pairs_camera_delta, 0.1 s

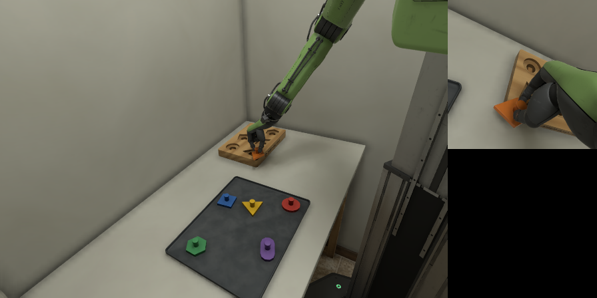R 136 0 1031, 12 91 39, -66 -22 71, 3, tips 15 35 124, 16 61 125, 7 45 63, -10 42 56. Base. Camera 632, -9 -85 -52

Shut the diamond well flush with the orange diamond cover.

position x=+15 y=-28 z=+45 rotation rx=+3.4 ry=+9.9 rz=+7.4 grip=-3 thumb thumb_x=+1 thumb_y=+9 thumb_z=-3 index index_x=+1 index_y=-9 index_z=-3 middle middle_x=+0 middle_y=+0 middle_z=+0 ring ring_x=+0 ring_y=-1 ring_z=+1 | base forward=+0 left=+0 turn_left=+0.0
